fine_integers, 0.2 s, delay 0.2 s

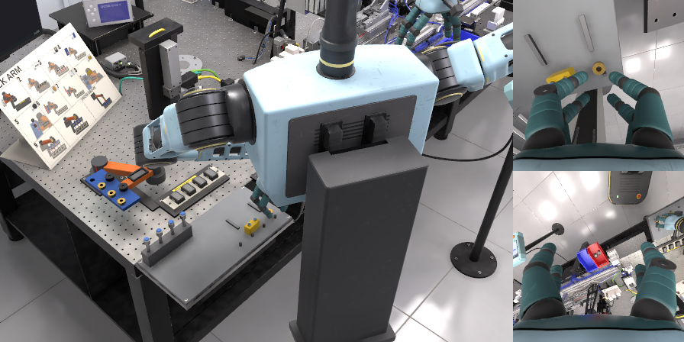R 290 -348 496, 0 0 -100, 0 100 0, 112, tips 19 -66 131, 19 66 131, -19 66 131, -19 -66 131. L 296 26 54, 0 0 -100, 24 -97 0, 27, tips 19 22 131, 19 -22 131, -19 -21 131, -19 21 131. Base. Camera -758 396 1180, 71 -22 -67, -30 -95 0
28981,-34834,49613,1,-31397,-32,11170,1859,-6584,13116,1857,6569,13122,-1857,6569,13122,-1857,-6568,13122,29591,2555,5407,31152,3791,-19,2734,1854,2163,13113,1857,-2191,13081,-1857,-2115,13096,-1857,2122,13074,0,0,0

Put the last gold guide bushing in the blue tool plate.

28974,-34829,49613,1,-31385,-25,11170,1859,-6583,13116,1857,6567,13123,-1857,6567,13123,-1857,-6567,13123,29600,2558,4066,31158,3791,-17,2776,1854,2159,13116,1857,-2184,13086,-1857,-2149,13105,-1857,2060,13056,10,1,3
